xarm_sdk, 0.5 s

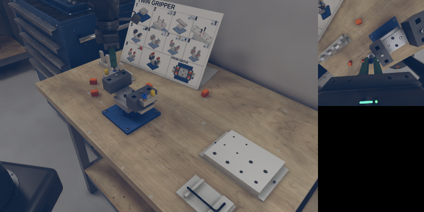R 563 -155 964, 0 0 -100, -93 -38 0, 13. Base. Camera -166 -437 1386, 77 13 -63, 16 -99 -1
arm.set_servo_cartesian([563.3, -154.9, 963.7, 179.8, 0.1, -67.7])
arm.set_gripper_position(100)
base.move(0.0, 0.0, 0.0)

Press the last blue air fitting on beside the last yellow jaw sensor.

arm.set_servo_cartesian([563.0, -155.2, 959.1, 179.9, 0.0, -67.7])
arm.set_gripper_position(0)
